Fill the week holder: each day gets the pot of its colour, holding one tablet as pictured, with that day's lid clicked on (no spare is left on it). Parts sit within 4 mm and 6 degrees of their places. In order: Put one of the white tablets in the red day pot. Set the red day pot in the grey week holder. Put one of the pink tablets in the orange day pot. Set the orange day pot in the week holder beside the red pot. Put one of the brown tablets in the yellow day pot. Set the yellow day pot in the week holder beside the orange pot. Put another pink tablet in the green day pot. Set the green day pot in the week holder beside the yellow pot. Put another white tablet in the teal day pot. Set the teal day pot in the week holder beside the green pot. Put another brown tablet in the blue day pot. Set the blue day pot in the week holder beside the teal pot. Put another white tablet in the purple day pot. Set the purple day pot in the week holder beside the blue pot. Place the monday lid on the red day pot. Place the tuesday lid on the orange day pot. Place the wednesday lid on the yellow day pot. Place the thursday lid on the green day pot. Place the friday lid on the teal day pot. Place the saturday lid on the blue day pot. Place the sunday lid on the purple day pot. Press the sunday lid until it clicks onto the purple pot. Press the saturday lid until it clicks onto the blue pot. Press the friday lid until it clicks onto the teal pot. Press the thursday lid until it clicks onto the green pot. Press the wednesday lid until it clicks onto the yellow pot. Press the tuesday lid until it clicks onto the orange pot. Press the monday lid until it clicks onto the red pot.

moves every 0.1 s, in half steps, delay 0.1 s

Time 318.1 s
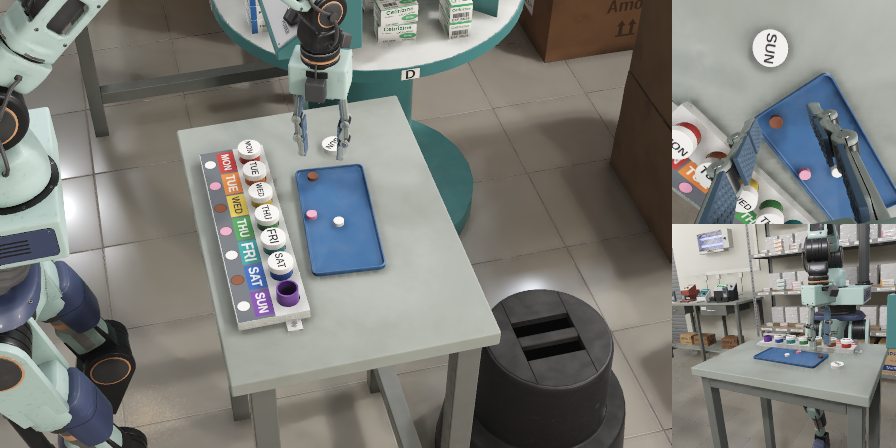C545 R493817616499600499598500481053e438687584

R518524564502502498500
R511522541
R506514517
hold
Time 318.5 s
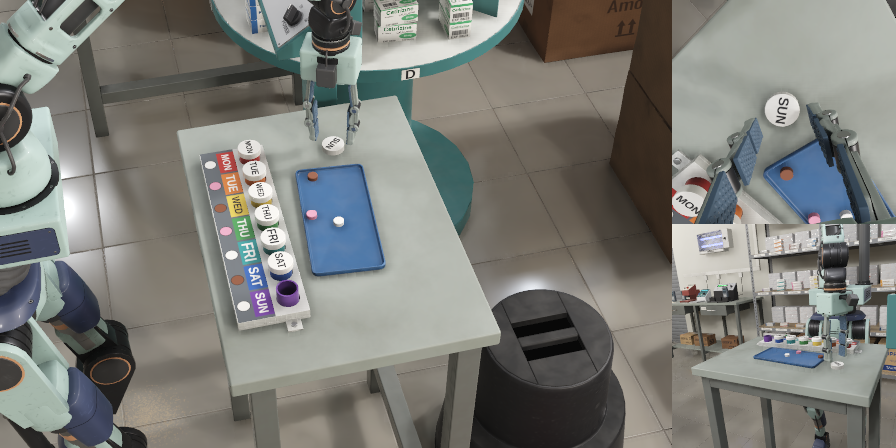C545 R497822630500600499598500480053e441696593

R500500500
hold
hold
R498508500
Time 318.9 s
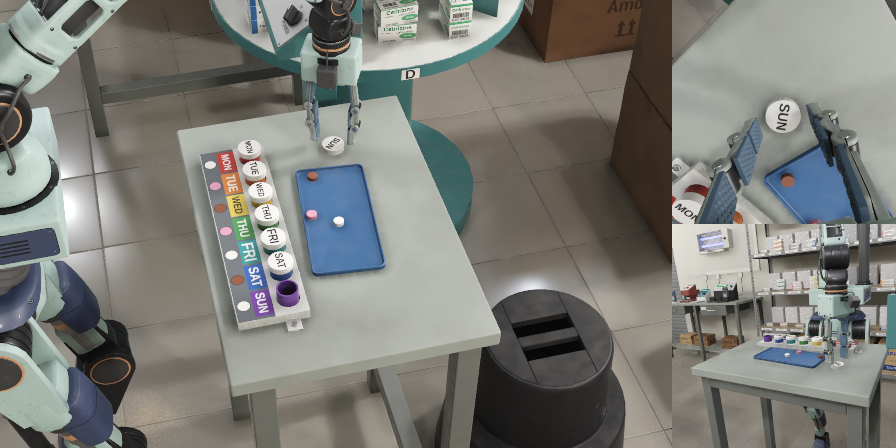C545 R497823631500600500598500480053e441697593

R498516500
R498522500
R500520500
R500514500
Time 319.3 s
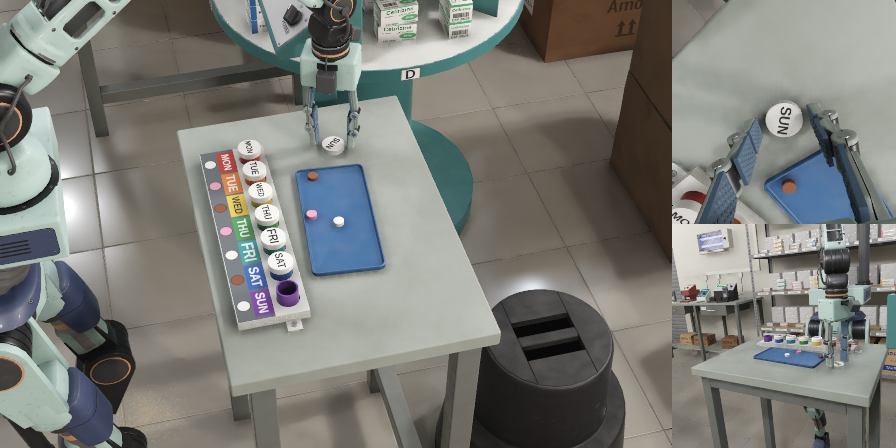C545 R497827631500600500598500480053e442698594

hold
hold
R500498500500500500478
hold
R500500500
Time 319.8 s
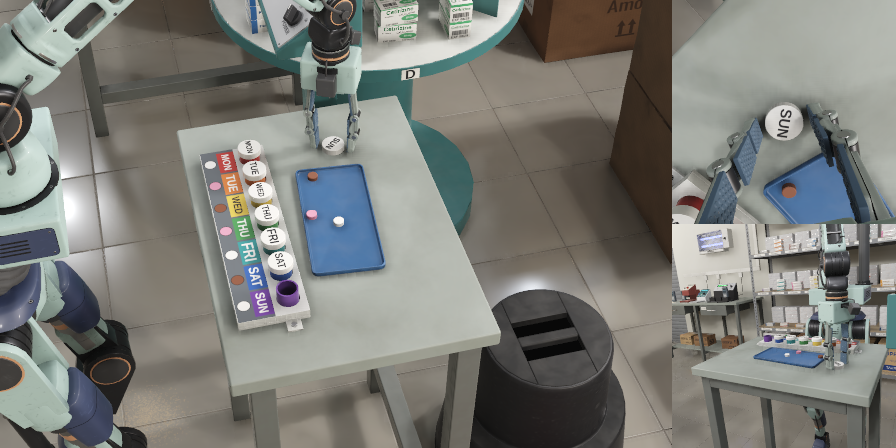C545 R497828631500600500598500480053e442699594

hold
hold
hold
hold
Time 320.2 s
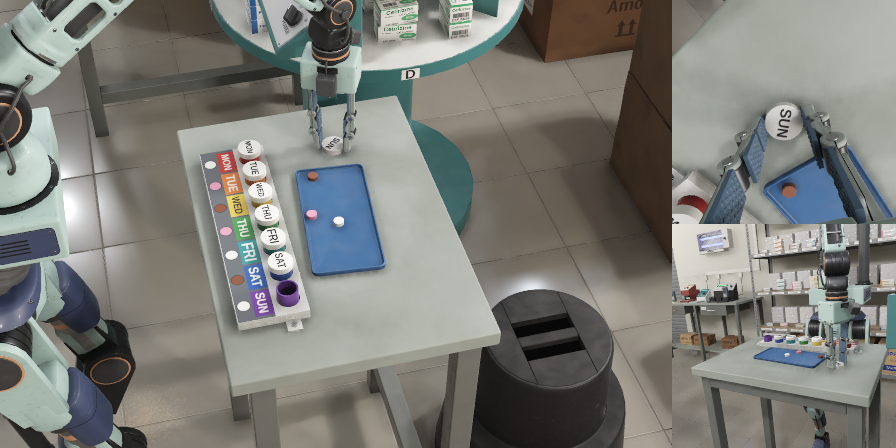C545 R497828631500600500598500480039e442699594

hold
R497486484498494500500
R493472465496486501500
R487464437494480501500
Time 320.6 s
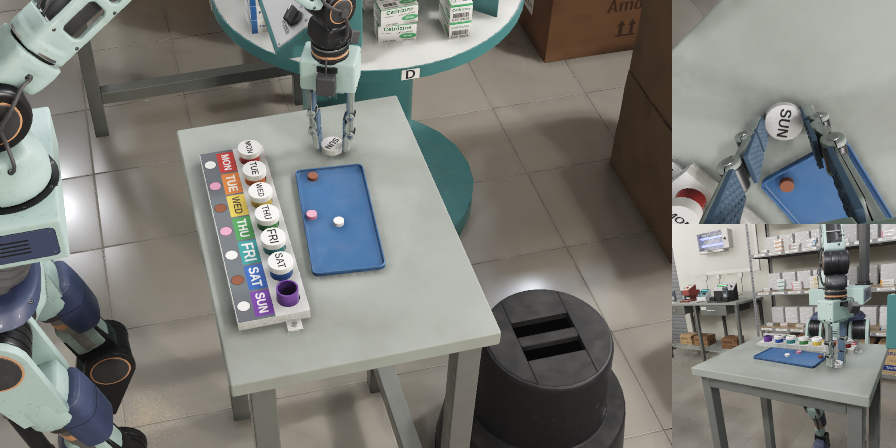C545 R496826629500600499599500483039e442698594

R482468416492478502500
R480472406490476502500
R479476402490474502500
R479480402490472502500
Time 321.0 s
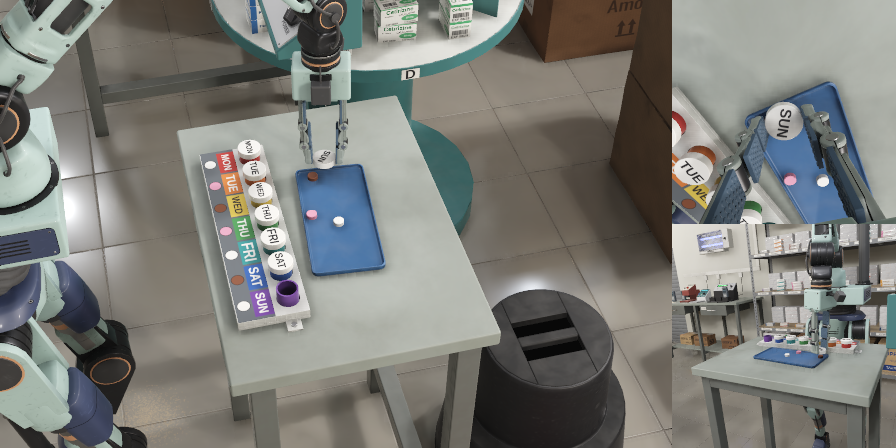C545 R493819611501600494600499501039e438689585

R479482400490474502500
R477484401490474500500
R477484401489474498500
R477486401489474498500
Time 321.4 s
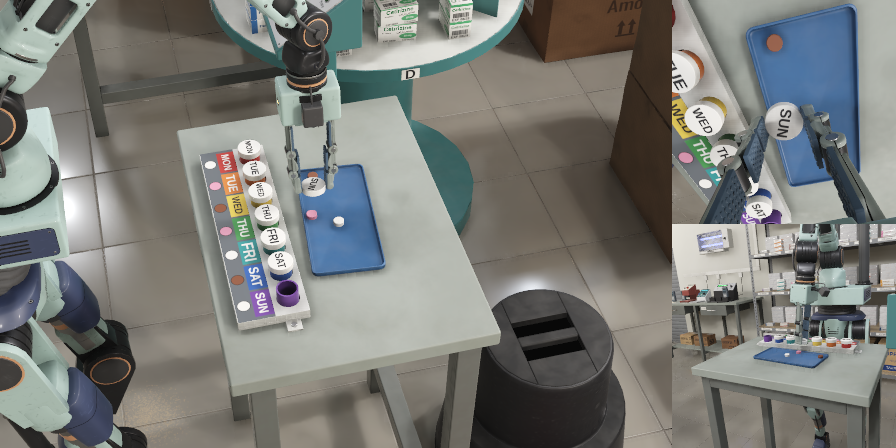C545 R488815589503599487598500521039e434681576

R477488403490474500500
R479490400490474500500
R479492400491474498500
R477494401491474496500
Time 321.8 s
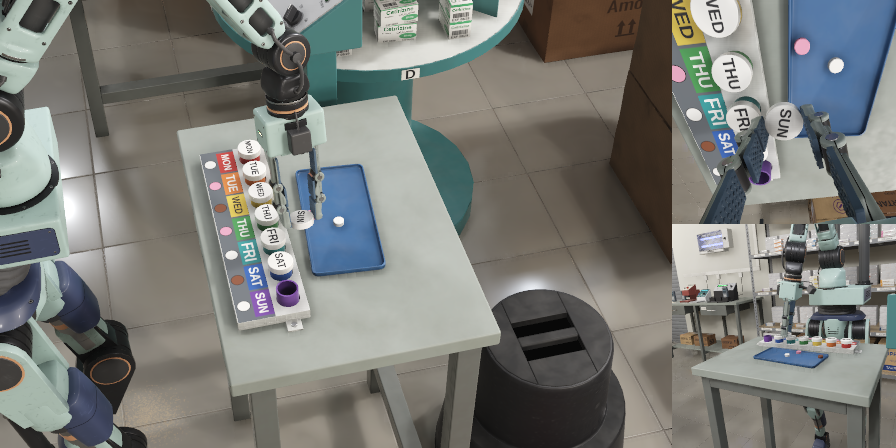C545 R484813567508598481591500540039e428674568

R477496401491474496500
R478500405491476498500
R480506416493478497500
R486516446495484497500
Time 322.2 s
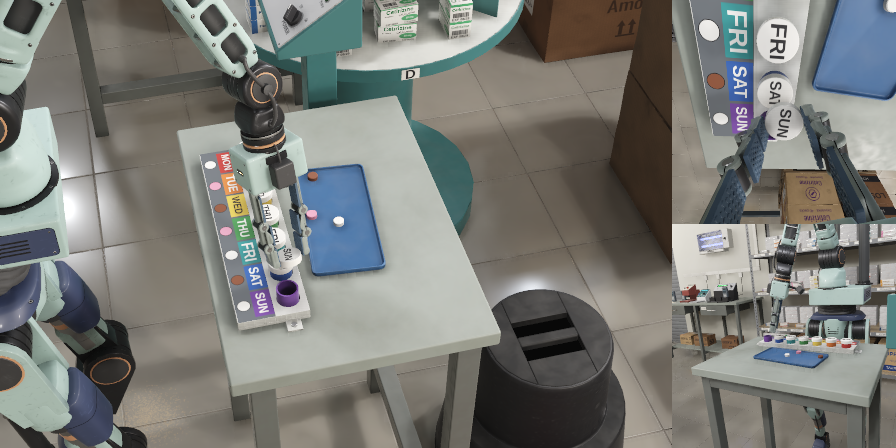C545 R479813546515596478582500557039e423670561

R492522473
R498516492498498500500
hold
hold
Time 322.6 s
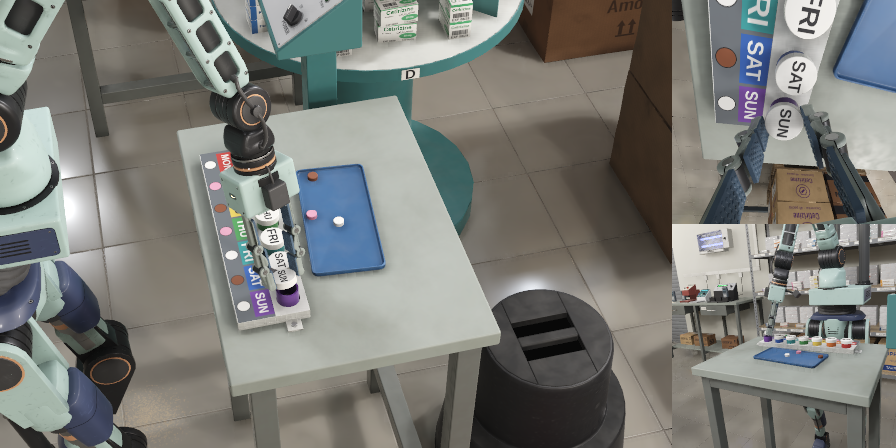C545 R478816541517596477579501562039e424671560

hold
R502506498500500498500
R501510496
R503508495500500498500
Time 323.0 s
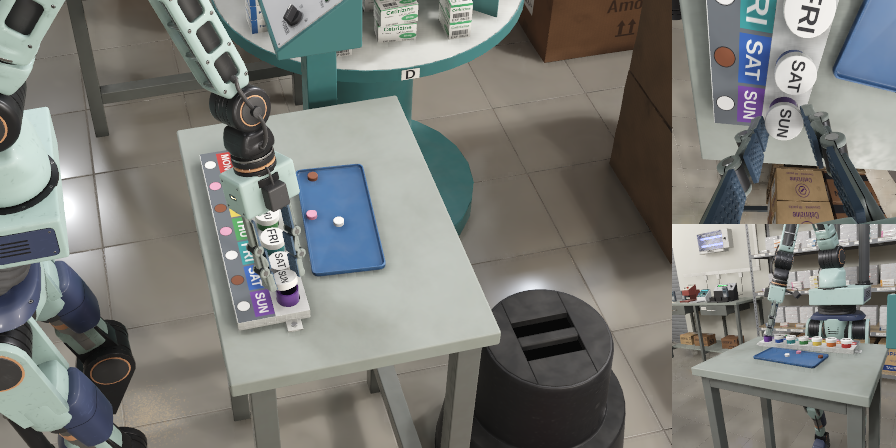C545 R478817540518596477579500562039e425671560

R505504495
R505502495
R505502493502500502500
R503504493510500508500e505502456
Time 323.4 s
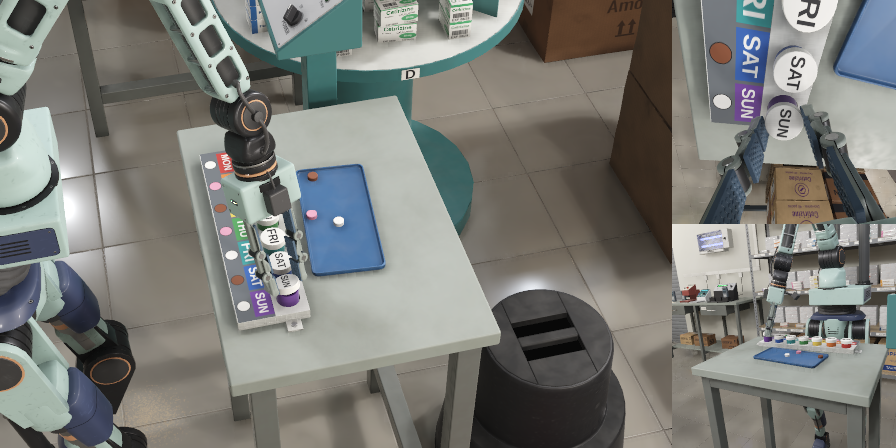C545 R479818539518596477579500562039e426672561

R503504493520500516500
R503506495526500519500e508514402
R503506495531500522500
R502508500524500517500
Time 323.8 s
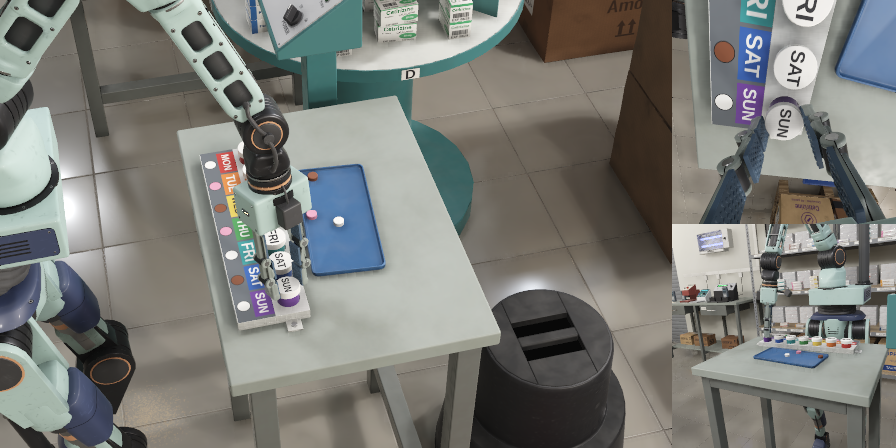C545 R479819538507599491579500561039e428674547

R502506500512500510500
R500504500
R500502500500500500500
hold
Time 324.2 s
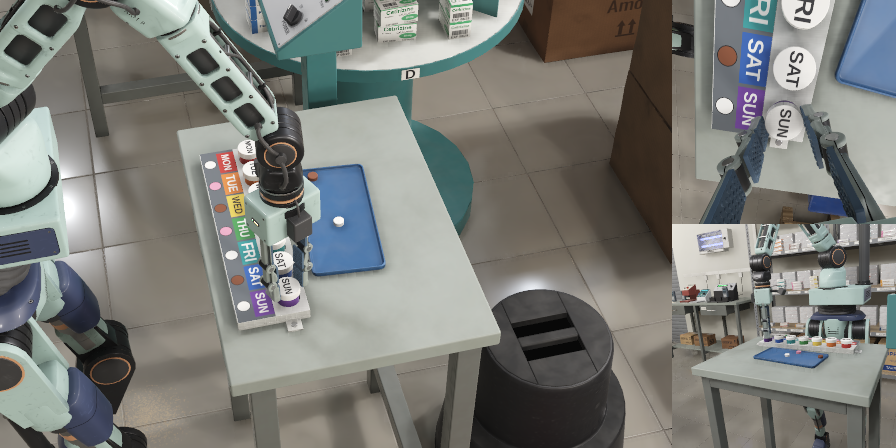C545 R480819538500600500579500561039e429677536

hold
hold
R500502498500500500510
R502502498500500500507
hold
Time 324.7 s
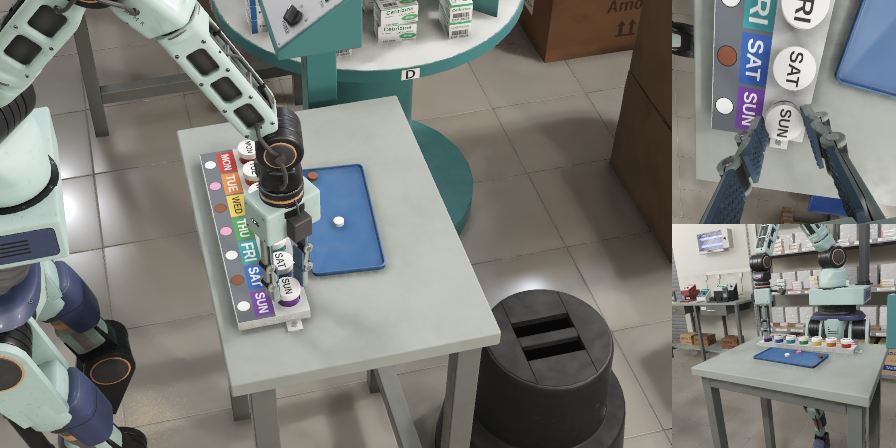C545 R480819538500600500579500561041e429677536

R500500500
hold
R500492500
R500482500
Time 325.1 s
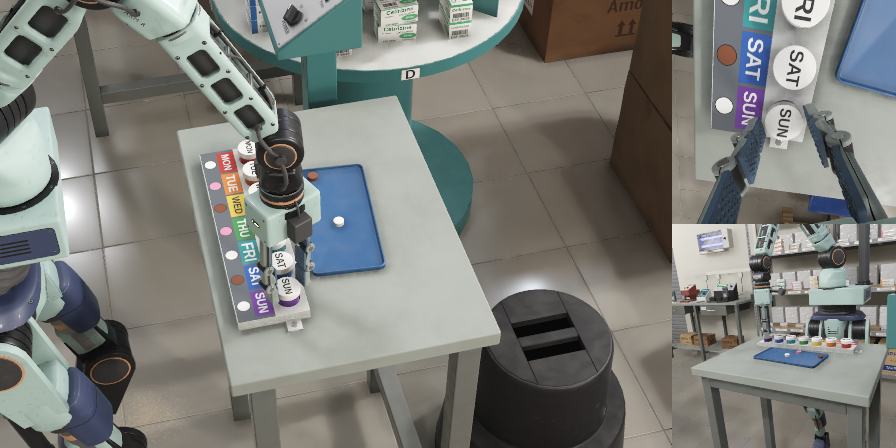C545 R480819537500600500579500561046e430677536

R500480500
R500484500500500500460
R500488500500500500460
R500492500500500500460
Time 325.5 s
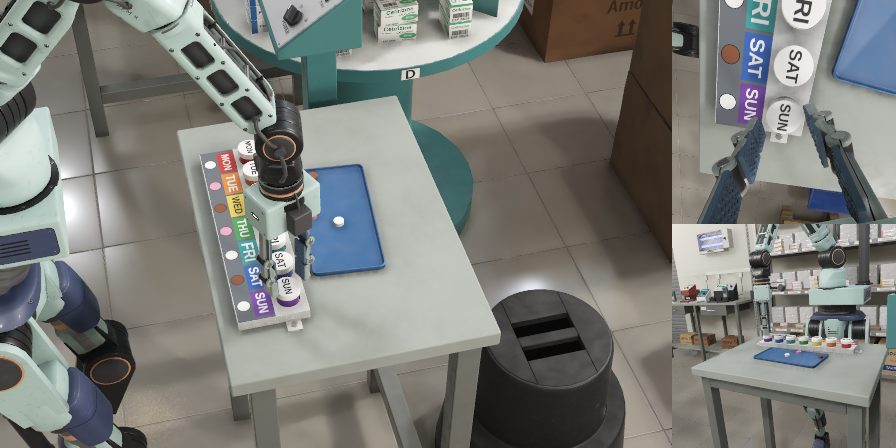C545 R480815537501600500579500561043e427676536

R500496500500500500461
hold
hold
hold
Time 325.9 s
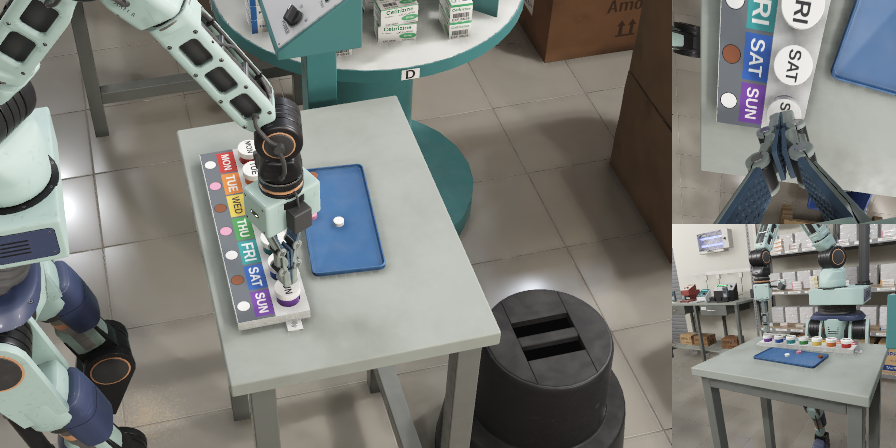C545 R480815537501600500579500561000e426675536

hold
hold
R498518502
R498536502500500502500
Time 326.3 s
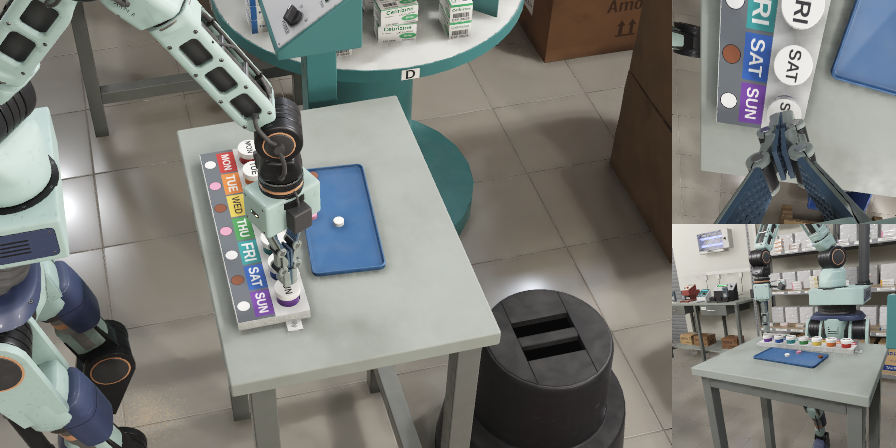C545 R480815537501600500579500561000e426675536

R500540500
R502530500
R500530500
R500526500
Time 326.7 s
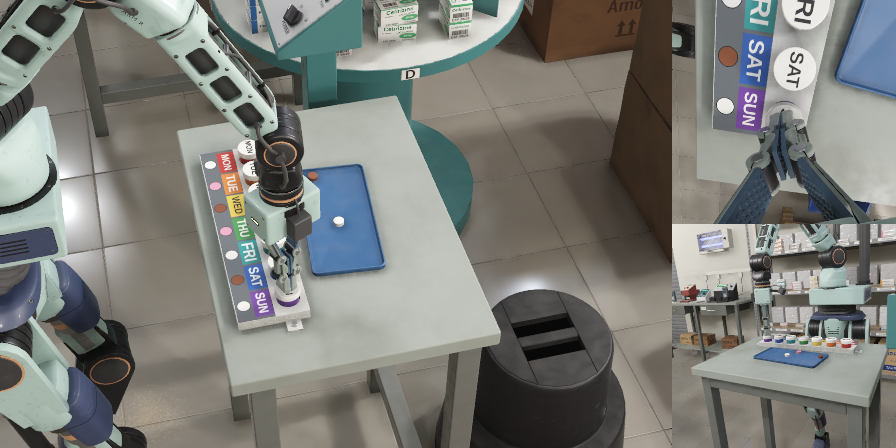C545 R480819538500600500579500561000e430678536

R500506500
R499484504
R495478526
R488480550
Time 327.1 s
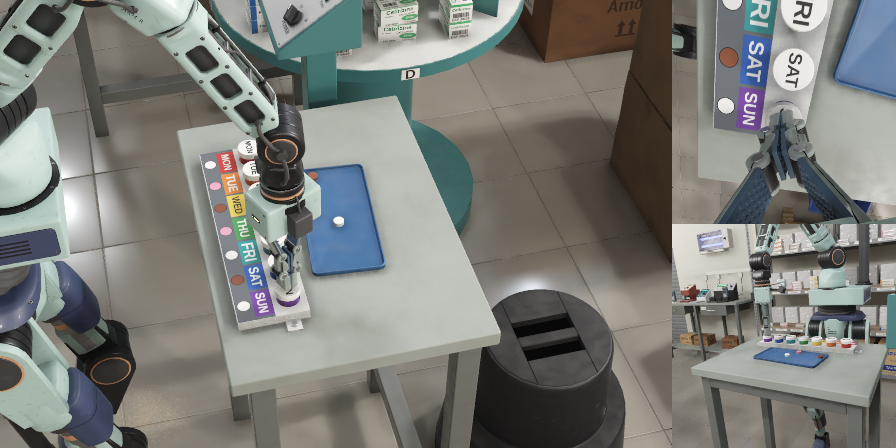C545 R480817539500600500579500561000e428677536

R487494562
R488506560
R491518537
R498524511
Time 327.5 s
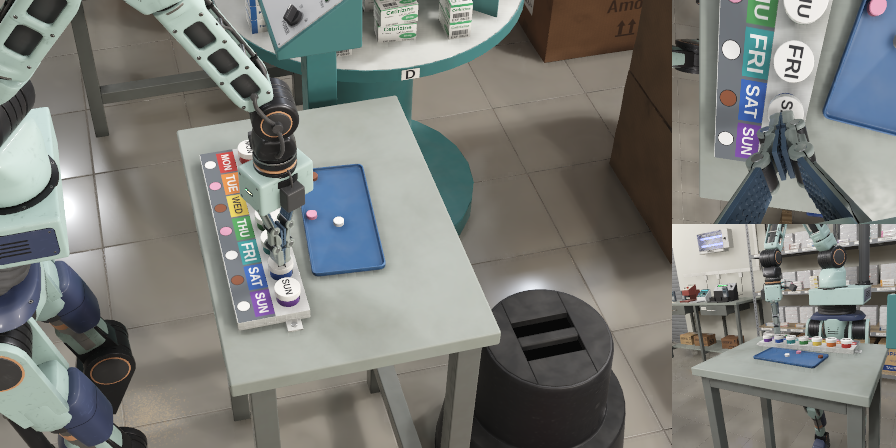C545 R477817551500600500579500562000e427674542

R500530500
R500530498
R500532498500500500500
R502526498
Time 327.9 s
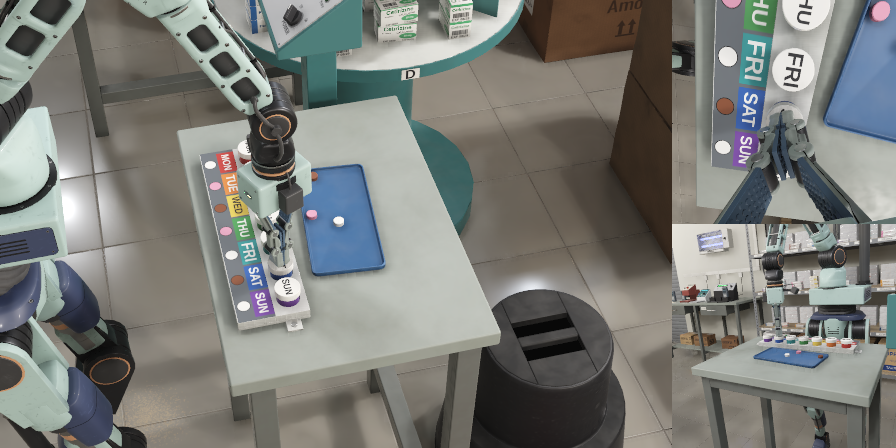C545 R477819552500600500579500561000e430676543

R502506498
R500484502
R495478526
R486480550
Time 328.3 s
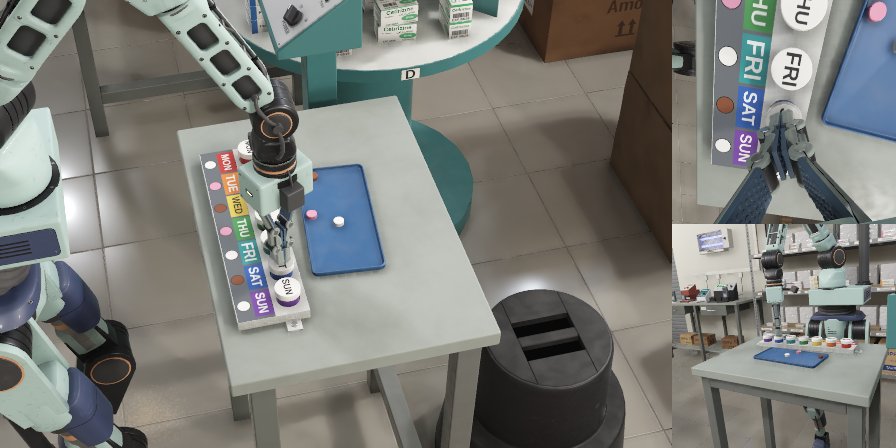C545 R477817552500600500579500561000e428675543

R485494563
R486506558
R491518535
R496526511
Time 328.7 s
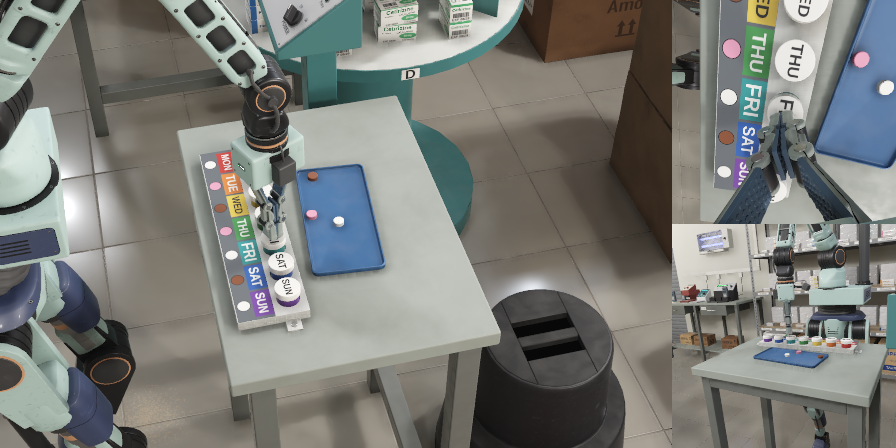C545 R473816564500600500579500562000e427673549

R500530500
R500530498
R500530500
R500526500
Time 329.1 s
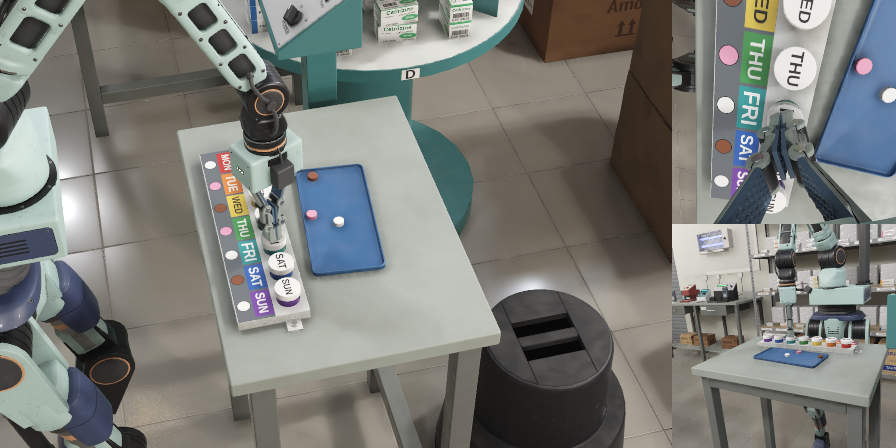C545 R473819565501600500579500562000e429675550

R500506500
R499486504
R495478526
R490480549
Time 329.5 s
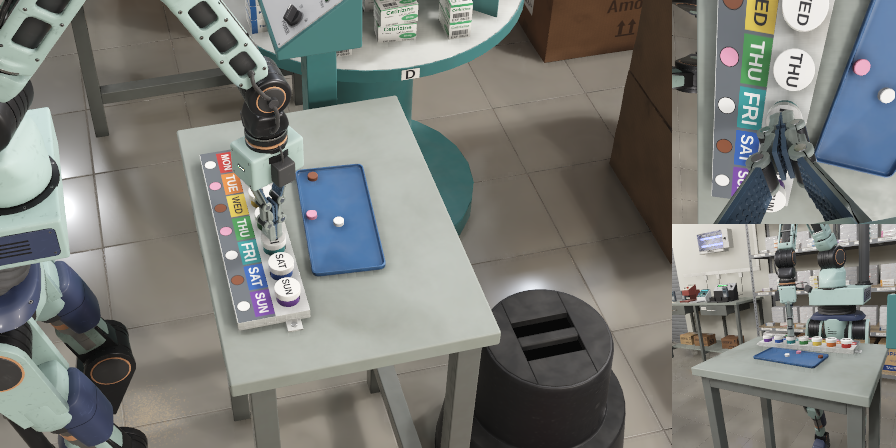C545 R473817566500600500579500561000e428674550

R487494562
R488506560
R493518536
R498526511
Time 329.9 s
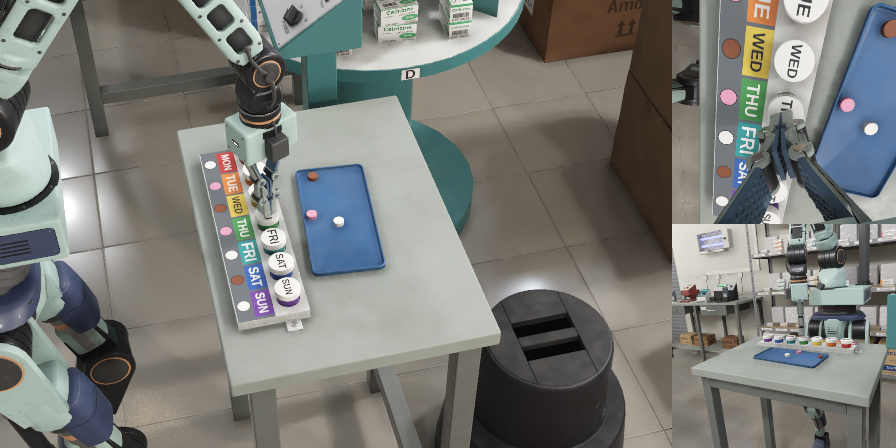C545 R470817578500600500579500562000e427673556

R500530500
R500530498
R500530500
R500526500
